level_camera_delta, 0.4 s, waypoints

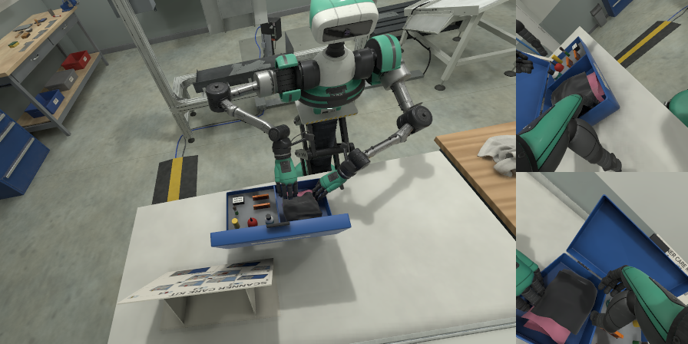R 17 760 501, -1 100 0, 11 0 -99, 42, tips 14 18 124, 21 75 125, 4 75 125, -13 76 122, -27 78 109. L 179 897 565, 8 100 0, 99 -8 12, 96, tips 15 12 123, 21 -106 124, 5 -106 126, -13 -106 122, -27 -101 104. Base. Camera 1781, -11 78 61, 99 14 0

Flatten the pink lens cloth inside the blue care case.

R500500500500501500499t500500500i500500500m500500500r500500499l500500500 L500498498498502498500t500500501i500500500m499499500r500500500l499497498 B500500500
